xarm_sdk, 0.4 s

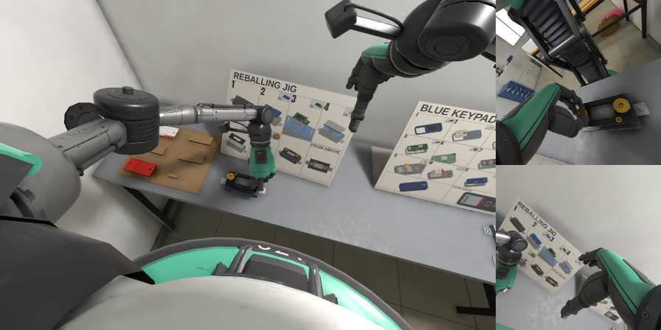R 420 -101 391, 0 0 -100, 100 0 0, 96, tips 15 -12 123, 21 106 124, 4 106 125, -13 107 122, -28 104 102. L 383 73 54, 0 0 -100, 95 32 0, 13, tips 23 -34 123, 24 -64 126, 4 -60 124, -10 -42 56, -22 -42 51. Base. Camera 68 16 664, 51 13 -85, 25 -97 0
right.set_servo_cartesian([419.6, -101.2, 390.6, -179.9, 0.0, 90.0])
right.set_gripper_position(850)
right.move_thumb(14.9, -12.0, 123.1)
right.move_index(21.1, 105.6, 124.2)
right.move_middle(3.9, 106.3, 125.3)
right.move_ring(-12.6, 106.7, 121.6)
right.move_little(-28.2, 104.4, 102.2)
left.set_servo_cartesian([382.9, 73.3, 54.4, -179.9, -0.3, 108.7])
left.set_gripper_position(118)
left.move_thumb(23.1, -33.9, 122.9)
left.move_index(24.0, -64.5, 125.6)
left.move_middle(4.2, -59.9, 124.3)
left.move_ring(-9.7, -42.4, 55.9)
left.move_little(-21.9, -41.7, 50.8)
base.move(0.0, 0.0, 0.0)

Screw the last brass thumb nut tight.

right.set_servo_cartesian([419.0, -100.5, 390.8, -180.0, 0.0, 90.0])
left.set_servo_cartesian([382.4, 75.5, 55.7, -180.0, -0.4, 108.6])
left.set_gripper_position(174)
left.move_thumb(23.2, -29.5, 123.1)
left.move_index(24.0, -68.3, 125.9)
left.move_middle(4.8, -64.0, 124.7)
left.move_ring(-9.7, -41.8, 55.9)
left.move_little(-21.4, -41.3, 51.4)
